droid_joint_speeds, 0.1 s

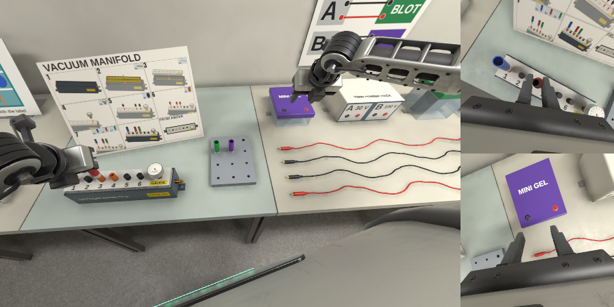R joints 73 71 -85 105 -122 66 61, 498 -388 165, 43 -16 -89, -35 -94 0, 50. L joints 38 56 -52 124 -142 81 59, 450 238 145, 51 2 -86, 4 -100 0, 17. Torso joints 474. Base. Head -18 54. Camera 109 -23 538, 56 -18 -81, -31 -95 0

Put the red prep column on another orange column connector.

[0.00, 0.00, 0.00, 0.00, 0.00, 0.00, 0.00, 0.55, -0.01, 0.01, 0.00, 0.01, -0.01, -0.01, 0.00, 0.71, 0.000, 0.000, 0.000, 0.00, 0.00, 0.00]
